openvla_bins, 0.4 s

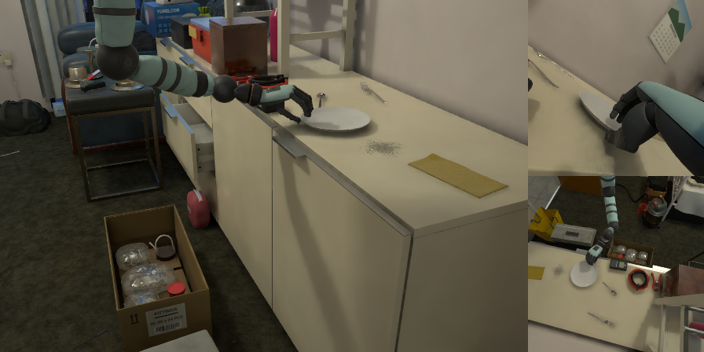R 111 -176 1418, 65 67 35, 76 -59 -27, 21, tips 15 28 124, 22 63 125, 5 65 124, -12 64 121, -31 63 110. Base. Camera 1228, -1 -90 -44

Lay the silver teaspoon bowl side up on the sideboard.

105 115 121 128 128 128 62 128 130 128 128 128 128 128 128 128 128 128 128 128 130 128 128 128 128
